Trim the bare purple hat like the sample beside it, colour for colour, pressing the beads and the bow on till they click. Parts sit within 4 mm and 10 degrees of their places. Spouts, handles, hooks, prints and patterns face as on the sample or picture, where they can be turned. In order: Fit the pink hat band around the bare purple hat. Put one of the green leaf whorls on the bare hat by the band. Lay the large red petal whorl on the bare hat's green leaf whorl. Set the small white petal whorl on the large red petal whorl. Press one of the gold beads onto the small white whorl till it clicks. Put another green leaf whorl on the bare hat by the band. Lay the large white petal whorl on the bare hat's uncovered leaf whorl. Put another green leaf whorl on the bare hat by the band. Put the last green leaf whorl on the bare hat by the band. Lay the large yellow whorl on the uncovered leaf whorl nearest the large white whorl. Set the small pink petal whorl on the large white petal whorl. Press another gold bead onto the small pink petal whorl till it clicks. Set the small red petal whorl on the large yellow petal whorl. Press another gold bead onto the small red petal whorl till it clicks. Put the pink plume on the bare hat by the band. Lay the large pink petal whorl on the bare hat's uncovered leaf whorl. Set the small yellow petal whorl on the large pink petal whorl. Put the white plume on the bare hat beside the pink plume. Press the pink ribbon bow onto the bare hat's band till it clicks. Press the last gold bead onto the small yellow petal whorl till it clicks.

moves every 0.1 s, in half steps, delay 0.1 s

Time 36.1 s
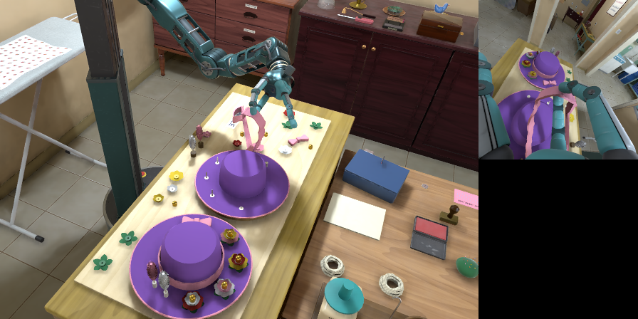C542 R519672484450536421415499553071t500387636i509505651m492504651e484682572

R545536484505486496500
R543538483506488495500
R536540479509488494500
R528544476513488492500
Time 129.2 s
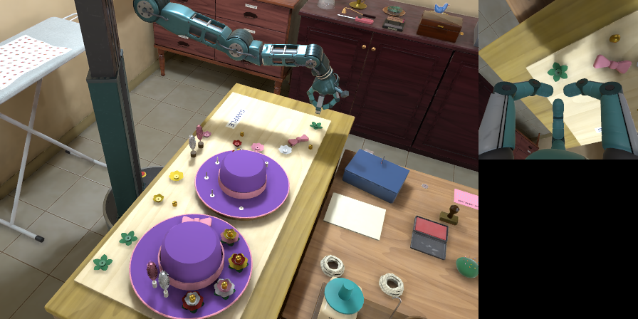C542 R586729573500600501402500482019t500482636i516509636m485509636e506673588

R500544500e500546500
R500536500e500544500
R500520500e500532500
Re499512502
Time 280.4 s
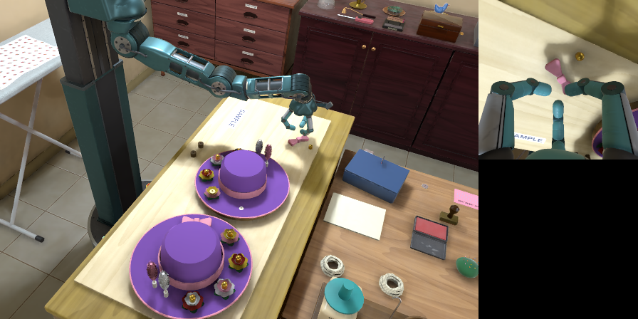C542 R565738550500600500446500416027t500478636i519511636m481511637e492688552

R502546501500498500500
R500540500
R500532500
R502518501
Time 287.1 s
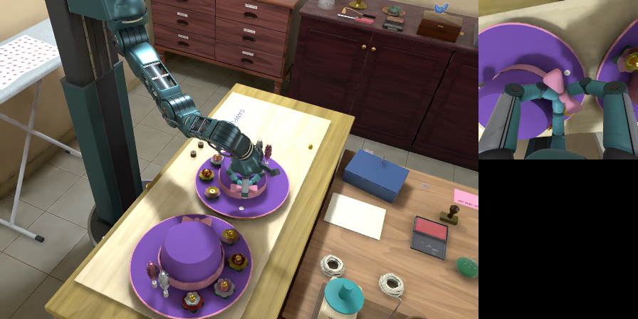C542 R512726462500600500412500453008t500493635i519511635m493504635e460687506

R496558485i478485481m521488479
R497546490t500515488i478486482
R498532496i478486482
R500524500i478486482
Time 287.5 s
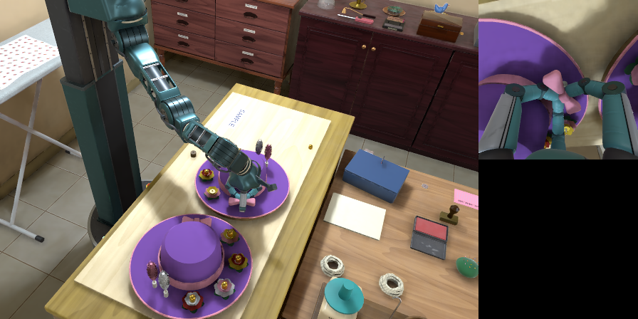C542 R511738460500600500412500453006t500494634i518510635m494504634e459688505

R500522500i478486481m521488478
Ri478485481
R500504500i477485481
Ri477485481
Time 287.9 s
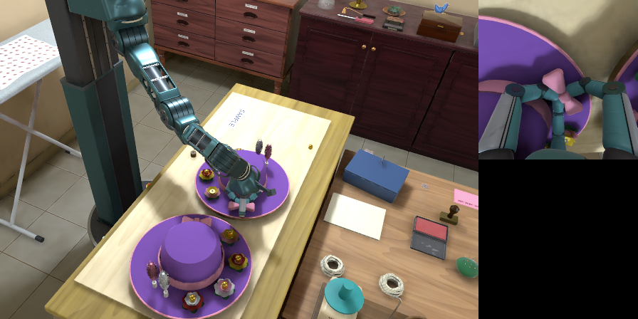C542 R511742459500600500412500453007t500494635i519511635m494504635e459689505

R500502500i477485481
Ri477485481m522488477
Ri476485481
R500508500t500515489i476484481
R500516500i476484481
R500522500i476484481
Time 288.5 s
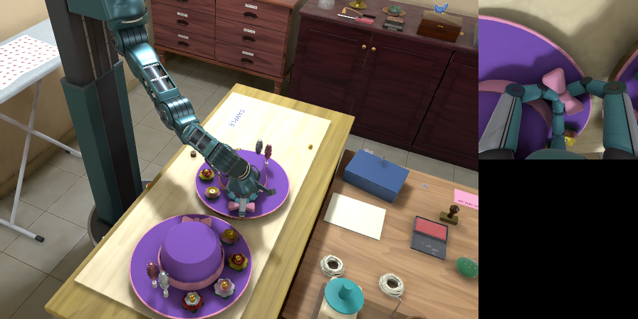C542 R511742460500600500412500453008t500494635i520512635m494504635e459689506

R500526500i476484481m522488476
R500528500t501514489i476484481
Rt500515487m521488479
hold
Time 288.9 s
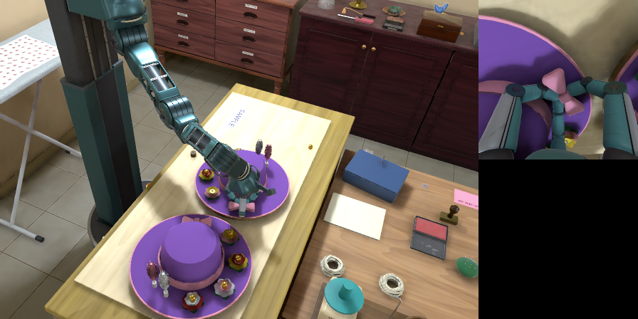C542 R511743460501600499412500453008t500494634i521512635m494504634e459689506

hold
R500516500
R500508500
R500502500
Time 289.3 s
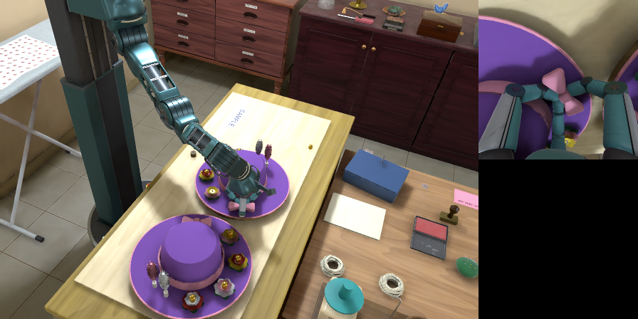C542 R511742459500600499412500453008t500494634i521512635m494504634e459689506

R500494500
R500494500
hold
hold
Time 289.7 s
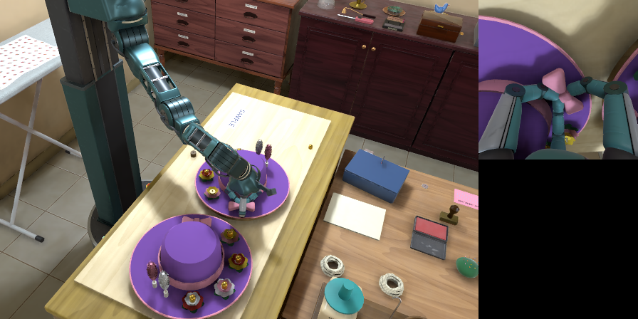C542 R511742459500600500412500453008t500494635i521512635m494504635e459689506

hold
R500508500
R500514500
R500518500
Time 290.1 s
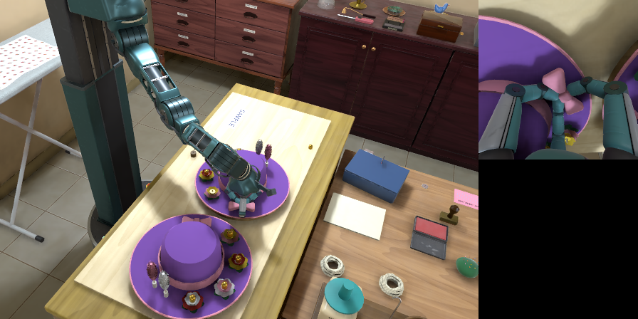C542 R511742459500600500412500453008t500494635i521512635m494504635e459689505

R500526500
R500532500
R500538500
hold
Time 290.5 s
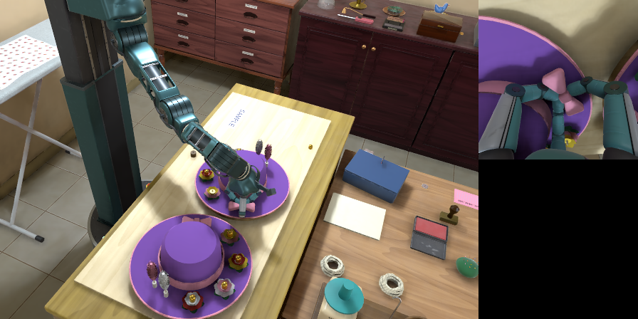C542 R511743459501600499412500453009t500494634i521512635m494504634e459689505

R500536500
hold
hold
R500528500
R500520500
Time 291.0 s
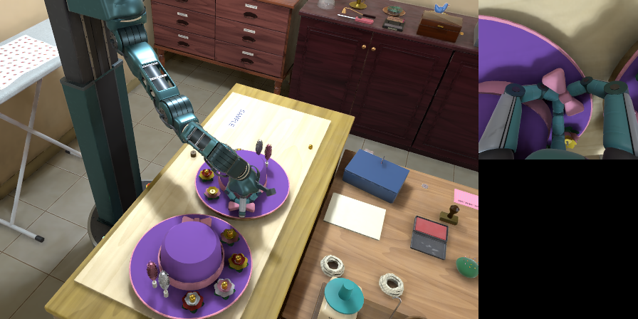C542 R511743459501600498412500453009t500494634i521512634m493504634e459689506

R500514500
R500506500
R500498500
R500494500
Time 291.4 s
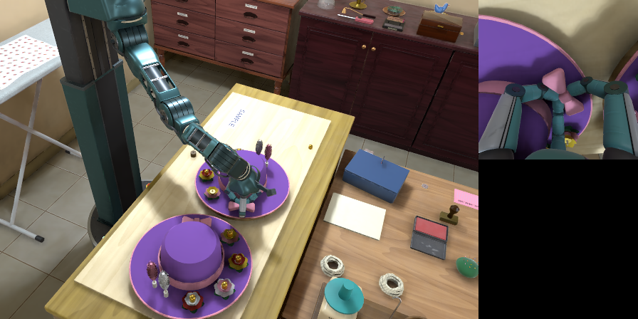C542 R511743460500600499412500453008t500494634i521512635m494504634e459690506

R500492500
hold
hold
Rt500512490i480488486m517490484
Rt500504497i492495496m507496495
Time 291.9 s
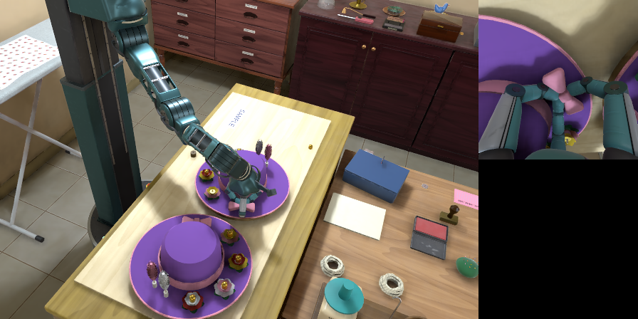C542 R511742460500600500412500453008t500494635i521512635m494504635e459689506

Rt500499500i499500500m500500501
Ri501500500m499501500
Rt500499499i501500499m499501499
Rt500498499i501500499m498501499
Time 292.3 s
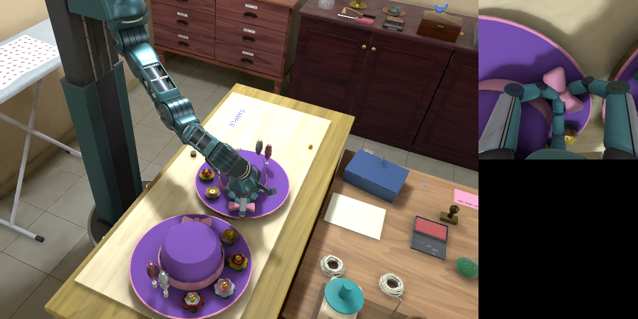C542 R512742460500600500412500453013t500491636i523513637m492505636e459689506

R498500499t500493499i503502499m494504499
Rt500482500i510506506m485509499
Rt500482501i509505507m483510500
Rt500490501i505503504m489506501
R500500500i502501500m497502501
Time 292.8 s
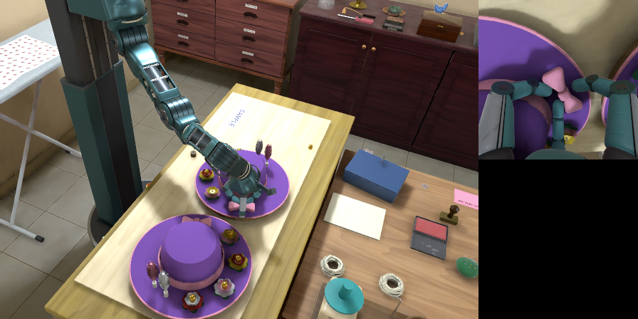C542 R511741459500600500412500453040t500474636i529517640m478513635e459689505

R500484500
R502458501t500501500m502499501
R506428509500502500500i499499498
R511408518i497498496
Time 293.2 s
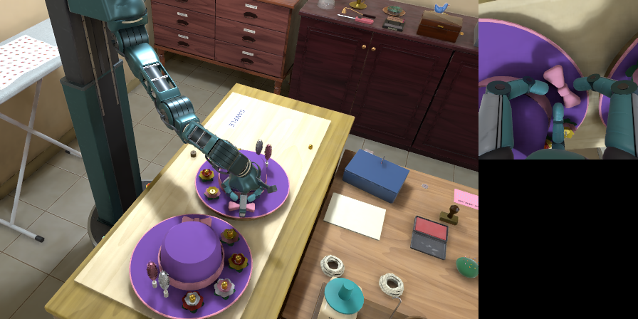C542 R512737459500600500412500453042t500474636i531518640m477513636e459688505

R526408535500506500500i496498497
R541424551502508501500i496498498
R555454569502510501500i496498500
R565476580500512500500i496498500
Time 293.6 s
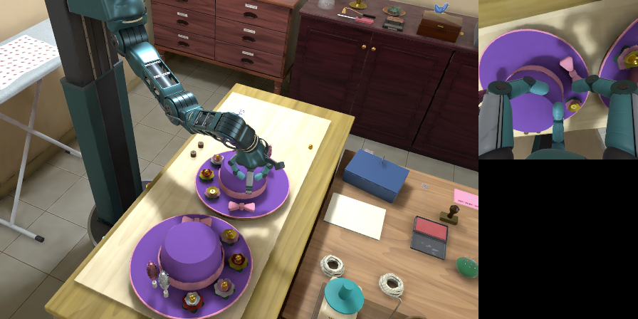C542 R517719466500600500410500457038t500474636i527516637m478513637e463685507

R568492586500514500500i496498500
R568494586500514500500
R568496586500514500500
R568498586500514500500
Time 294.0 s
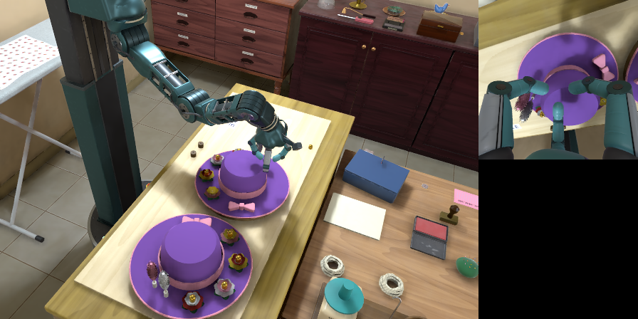C542 R531715484500600500406500466035t500475636i523513636m478513637e472689517

R566506585500514500500
R566516585500514500500
R564530584501512498500
R562538580501512498500
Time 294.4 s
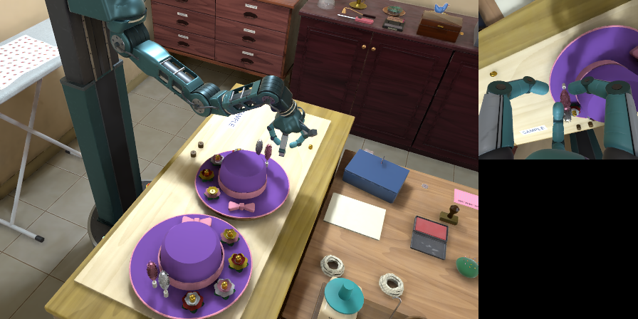C542 R546716502499600500403499476035t500475636i522513636m478513637e481691529

R562540580500514500500
R562538580500514500500
R562538580498514499500
R562538580500516497500
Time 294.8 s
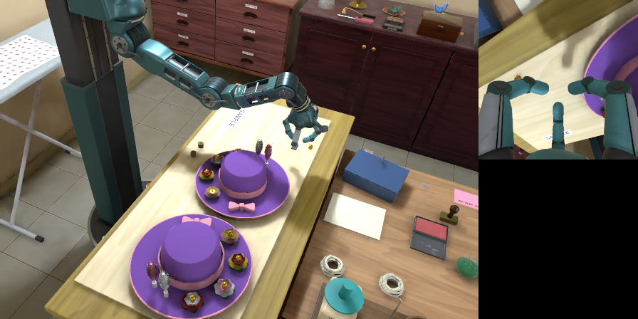C542 R560725519499600501401499486035t500475636i522513636m478513637e487692541

R561540579499516494500
R557540574500514493500
R542540554499510492500
R523536530499506492500
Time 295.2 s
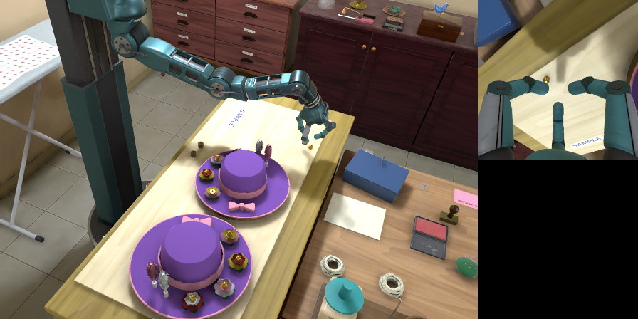C542 R573733536502600500400502497035t500475636i522513636m478513637e492688552

R510524510
hold
hold
hold
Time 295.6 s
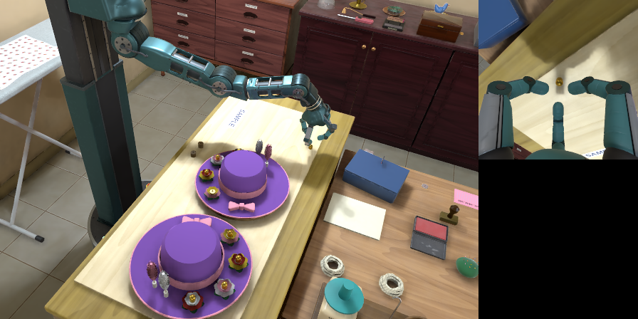C542 R577738540505600500400505500035t500475636i522513636m478513637e492690555

hold
Rt500504500i496498500m505497500
hold
Rt500504500i496498500
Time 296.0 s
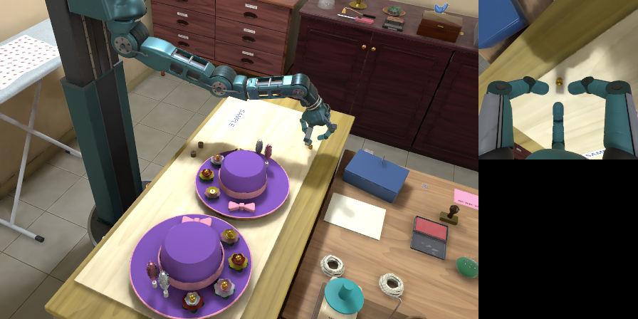C542 R577738540505600500400505500031t500476636i521512636m480512637e492690555

Rt500503500i496498500m503498500
Rt500500499i497498498m503498498
Rt500505496i492495494m509495494
Rt500500499i499499499m501499499
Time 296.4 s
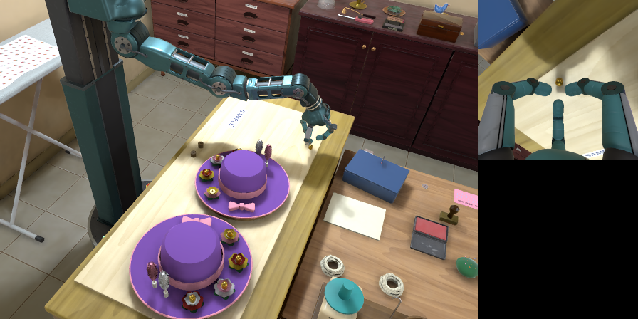C542 R576738540505600500400505500022t500479636i517510636m484509636e492690555

Rt500504499i495497498m505497498
Rt500499502i503502503m496503503
Rt500500502i503502503
hold
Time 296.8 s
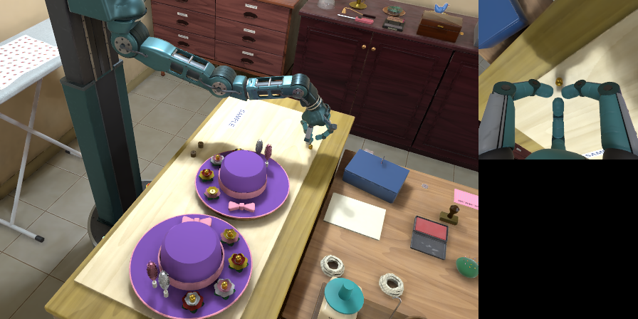C542 R576738540505600500400505500016t500482635i514508634m487507635e492690555

hold
R498520499
R500540497
R498546499
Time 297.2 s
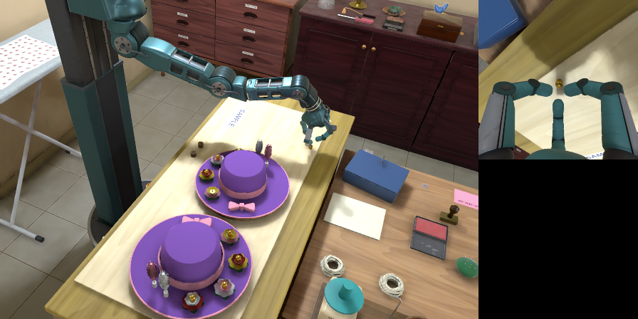C542 R576741540505600500400505499021t500481636i517510637m484509636e492690555

R498536499
R500522500
hold
hold
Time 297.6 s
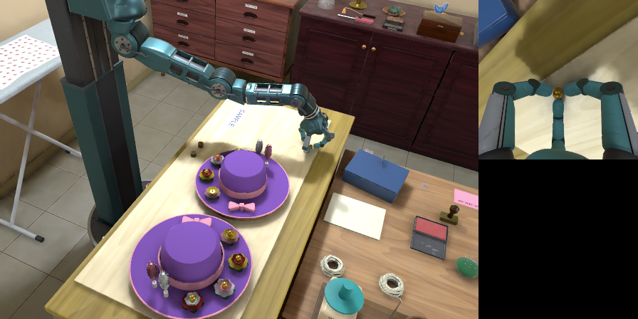C542 R576748540505600500400505500021t500481636i517510637m484509636e491692555

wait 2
Rt500506500i496497500m504498500
hold
Ri495497500m504498500
Rt500504500i495497500m504498500
